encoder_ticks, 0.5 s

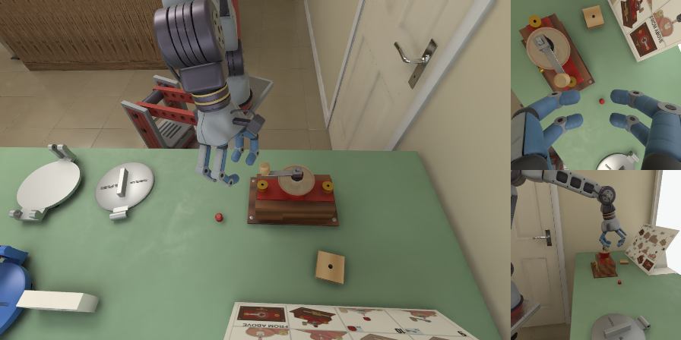R joints 60 14 96 9 57 29, 631 -473 196, 24 -14 -96, -6 -99 13, 38, tips 18 -27 131, 18 27 130, -18 27 130, -18 -26 130. Torso joints 300. Camera 808 -699 593, -29 50 -81, 89 45 -4
2725,2202,3136,2155,2692,2376,38,18,-27,131,18,27,130,-18,27,130,-18,-26,130,300

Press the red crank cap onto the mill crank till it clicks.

2854,2235,3360,2588,2375,2167,38,18,-27,131,18,27,130,-18,26,130,-18,-27,130,300
